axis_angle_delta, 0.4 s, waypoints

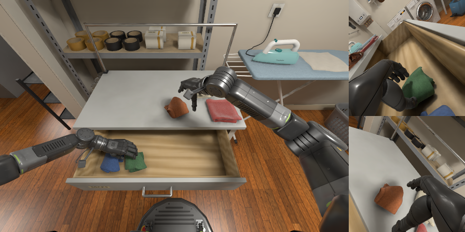R 536 -58 960, 15 9 -98, 85 49 18, 96, tips 16 -12 123, 21 104 125, 4 106 125, -13 107 121, -28 104 103. L 366 235 716, 0 -25 -97, 1 97 -25, 52, tips 15 -13 124, 21 -81 125, 4 -81 125, -12 -81 121, -27 -83 109. Base. Head 0 49. Camera 87 1 1387, 63 0 -77, 0 -100 0

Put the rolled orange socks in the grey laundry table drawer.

right position: 0.0 0.0 -0.1; thumb: 0.0 0.0 0.0; index: 0.0 0.2 0.0; middle: 0.0 0.0 0.0; ring: 0.0 0.0 0.0; little: 0.0 0.1 0.0
left position: 1.8 -6.5 13.6; rotation: 0.37 0.05 0.93 23.1; gripper: 5.3; thumb: 0.0 0.1 0.0; index: 0.0 -0.1 0.0; middle: 0.0 0.1 0.0; ring: 0.0 0.0 0.0; little: 0.0 0.0 0.0
base: 0.0 0.0 0.0
